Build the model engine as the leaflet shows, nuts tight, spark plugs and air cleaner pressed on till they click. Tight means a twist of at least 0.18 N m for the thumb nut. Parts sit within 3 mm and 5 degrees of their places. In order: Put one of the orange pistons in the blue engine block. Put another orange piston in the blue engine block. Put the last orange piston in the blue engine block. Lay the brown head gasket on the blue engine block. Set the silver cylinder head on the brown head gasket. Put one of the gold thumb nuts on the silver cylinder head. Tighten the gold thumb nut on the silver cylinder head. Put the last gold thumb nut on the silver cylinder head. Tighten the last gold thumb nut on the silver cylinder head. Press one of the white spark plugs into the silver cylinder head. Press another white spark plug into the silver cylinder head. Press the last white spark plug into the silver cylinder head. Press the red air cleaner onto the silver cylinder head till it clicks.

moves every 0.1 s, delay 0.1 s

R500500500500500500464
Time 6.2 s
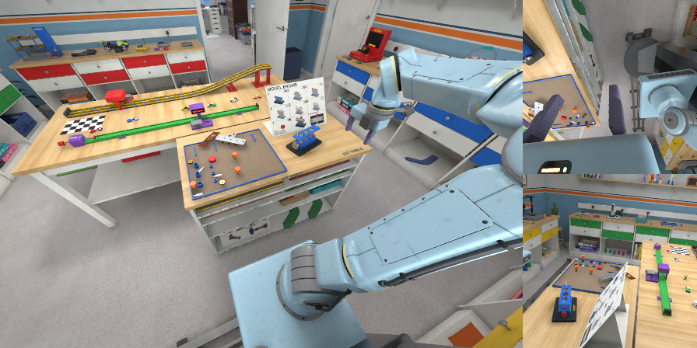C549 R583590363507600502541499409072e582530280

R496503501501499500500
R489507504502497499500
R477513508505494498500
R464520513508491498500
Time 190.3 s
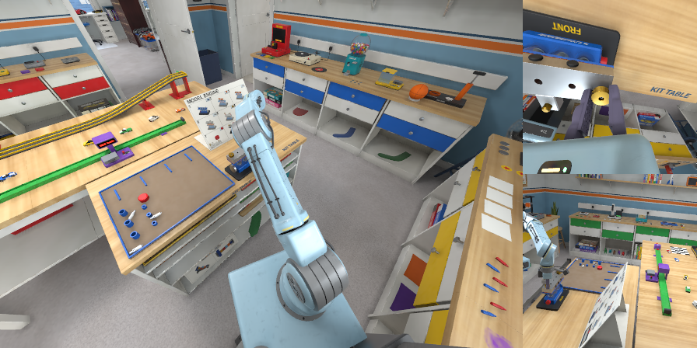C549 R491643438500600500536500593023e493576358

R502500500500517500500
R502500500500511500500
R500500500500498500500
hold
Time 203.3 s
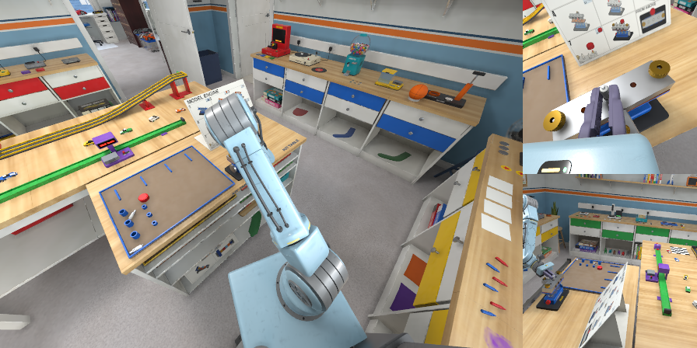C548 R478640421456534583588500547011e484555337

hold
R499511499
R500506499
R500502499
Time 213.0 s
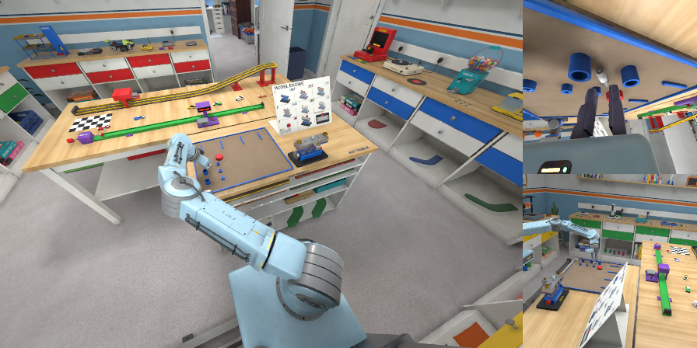C549 R425666413523591535416500555018e443606320

R501514500
R501511500
R501507499
R501504500
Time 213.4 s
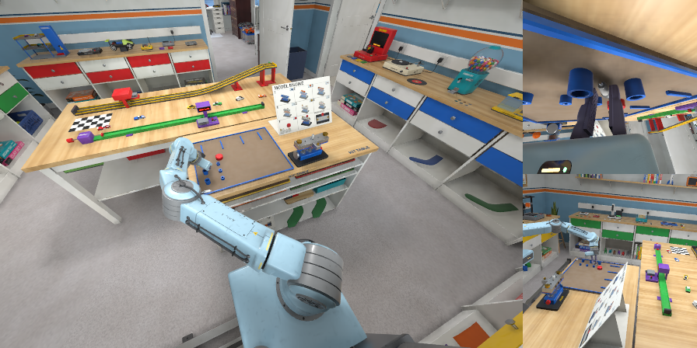C549 R425671412523591536416500554018e442609320

hold
R500500500500500500482
hold
hold
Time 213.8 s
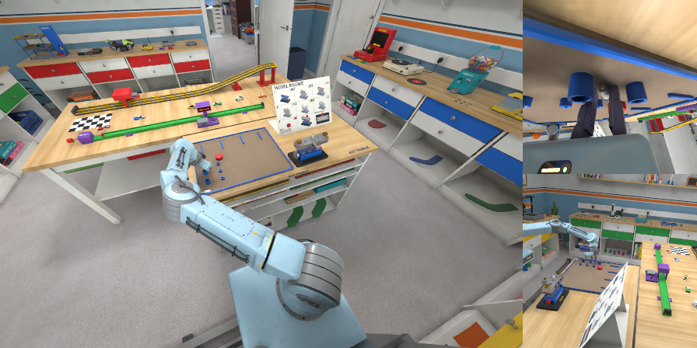C549 R425672412523591536416500554015e442609320

hold
hold
hold
hold
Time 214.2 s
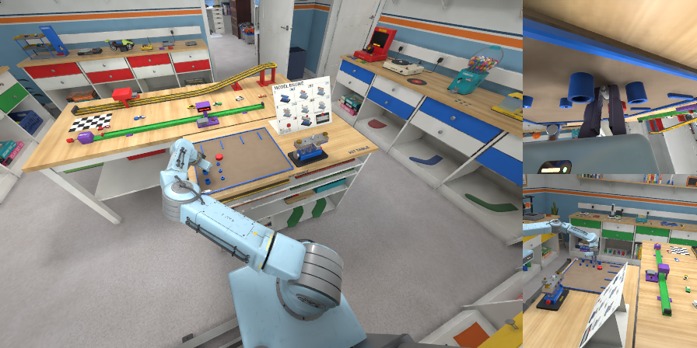C549 R425672412523591536416500554011e442609320

hold
R502496500
R504490501501501501500
R513481503503505504500
R525476505505508507500
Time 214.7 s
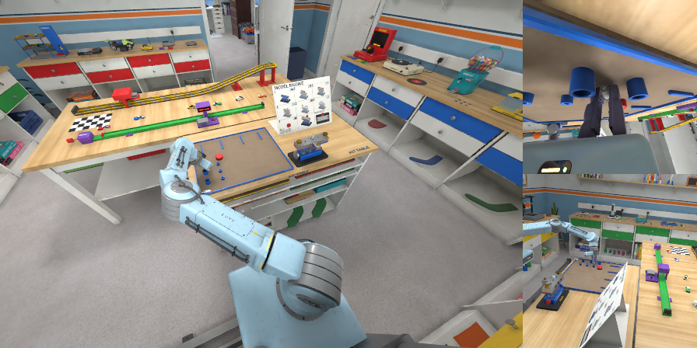C549 R426670412523591536416499555011e442608319

R539473507508512511500
R548474509510516515500e503468490
R555474511511518517500e507467496
R556476511510518517500e512466502
